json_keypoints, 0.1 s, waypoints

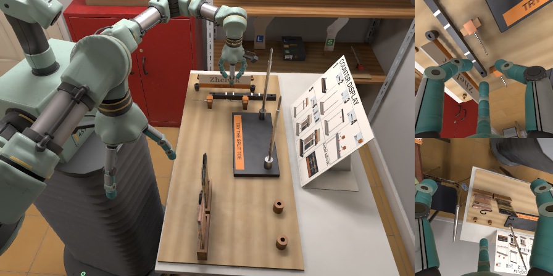R 364 -179 1218, 0 0 -100, 0 100 0, 142, tips 0 -82 147, 71 41 147, -71 41 147. L 391 499 960, -1 0 -100, 26 -97 0, 40, tips 0 28 147, 24 -14 147, -24 -14 147. Base. Camera 656 -520 1730, -24 64 -73, 94 33 -2
{"right": {"points": [364.0, -179.0, 1338.3, 363.8, -260.2, 1218.4, 363.8, -98.1, 1218.2], "thumb": [0.0, -81.8, 146.7], "index": [70.7, 40.8, 146.7], "middle": [-70.7, 40.8, 146.7]}, "left": {"points": [392.4, 499.6, 1079.6, 398.8, 470.5, 959.6, 383.5, 528.2, 959.6], "thumb": [0.0, 27.7, 146.8], "index": [24.3, -14.1, 146.8], "middle": [-24.2, -13.8, 146.8]}, "base": [0.0, 0.0, 0.000]}

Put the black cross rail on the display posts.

{"right": {"points": [363.6, -178.9, 1338.9, 363.4, -260.0, 1218.9, 363.4, -97.9, 1218.8]}, "left": {"points": [406.8, 553.4, 1006.2, 413.9, 525.0, 886.1, 398.4, 582.4, 886.4], "thumb": [0.0, 27.8, 146.8], "index": [24.4, -14.3, 146.7], "middle": [-24.0, -13.6, 147.1]}, "base": [-0.1, 0.3, 0.001]}
